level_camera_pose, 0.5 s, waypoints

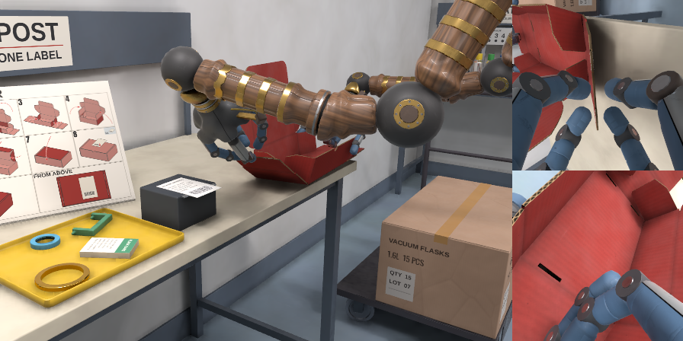R 198 355 1443, -48 53 -70, -83 -1 56, 179, tips 0 -98 179, -25 0 112, -10 101 181, 17 0 147. L -19 287 1123, 41 69 59, 30 51 -81, 27, tips 0 24 179, 24 0 178, 0 -23 179, -23 0 179. Base. Camera 1264, 0 29 96, 100 0 0
R550589611452553430417499556179t500500500i500500500m500500500r500500500 L495572531541569559530551419027t500500500i500500500m500500500r500500500 B500500500

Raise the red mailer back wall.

R553590613448551431419496558174t500493498i500500501m500498500r504500495 L495578533541571557529550418058t500515500i515500500m500485500r485500500
